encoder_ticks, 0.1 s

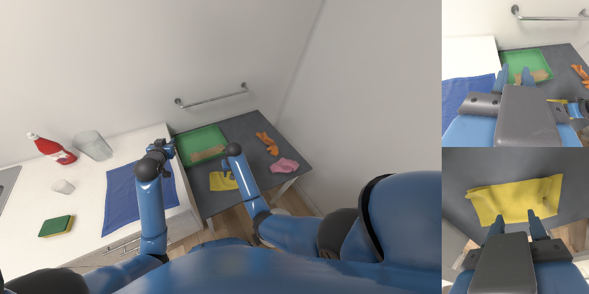R joints -11 10 101 0 -111 12, 483 -135 861, 1 1 -100, -1 -100 -1, 52. L joints -9 2 137 -1 -77 1, 560 142 1107, 88 -12 -47, -14 -99 0, 30. Torso joints 693. Base. Head -10 52. Camera 104 -13 1611, 60 -11 -79, -17 -98 0
1921,2161,3197,2051,791,2185,52,1943,2076,3602,2036,1175,2056,30,693,0,0,2048,1933,2641

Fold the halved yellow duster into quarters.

1919,2158,3190,2048,796,2185,52,1943,2075,3603,2036,1175,2056,30,693,0,0,2048,1933,2641
